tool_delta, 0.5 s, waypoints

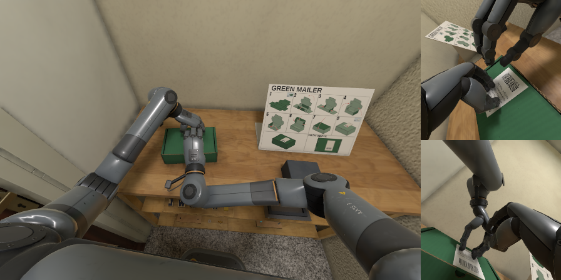R -72 461 399, -3 46 89, -2 -89 46, 17, tips 17 30 123, 25 64 124, 6 64 125, -14 64 121. L -79 527 467, 0 100 1, -100 0 0, 25, tips 20 -26 123, 25 -68 124, 6 -68 124, -15 -70 121. Base. Head 8 50. Camera 617, 0 76 64, 100 0 0

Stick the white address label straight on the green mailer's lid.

R500500504500500500501t500499500i500501500r500500500 L499502516500501500502t497501500i500499501m500500500r499499500 B500500500 E501500
